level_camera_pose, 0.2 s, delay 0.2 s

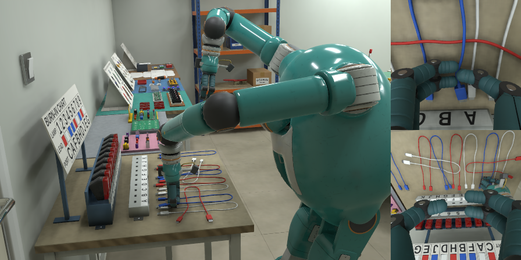R 17 288 1327, -18 98 -3, 12 -1 -99, 22, tips 0 -20 129, 12 19 131, -12 19 131. L -90 588 1147, 0 100 -1, 5 -1 -100, 0, tips 0 9 130, 12 -5 131, -12 -5 131. Base. Camera 587, -1 29 96, 100 4 0
R504572582482598497512499401022t500500500i500500500m500500500 L477647537500600499505499400000t500500500i500500500m500500500 B500500500

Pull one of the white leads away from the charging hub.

Lt500494497i500504498m500504498
